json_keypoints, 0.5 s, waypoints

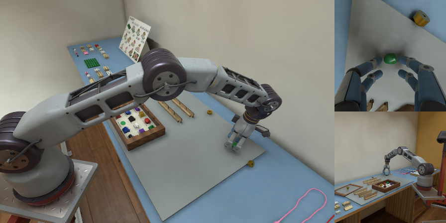R 629 -632 797, 6 21 -98, -95 32 1, 35, tips 18 -25 147, 18 26 147, -18 26 147, -18 -27 146. Base. Camera 53 -458 1402, 76 15 -63, 19 -98 0
{"arm": {"points": [621.1, -657.2, 914.1, 654.6, -641.0, 796.8, 602.7, -623.7, 797.1], "thumb": [18.4, -25.0, 147.1], "index": [18.4, 25.8, 146.9], "middle": [-18.4, 26.4, 146.8], "ring": [-18.4, -26.6, 146.5]}, "base": [0.0, 0.0, 0.000]}

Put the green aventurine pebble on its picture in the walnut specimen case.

{"arm": {"points": [620.4, -656.6, 906.2, 642.1, -636.9, 789.0, 615.2, -627.8, 789.0], "thumb": [18.4, -14.8, 145.2], "index": [18.4, 12.4, 144.1], "middle": [-18.4, 13.6, 144.8], "ring": [-18.4, -14.8, 144.5]}, "base": [-0.2, 0.1, 0.000]}
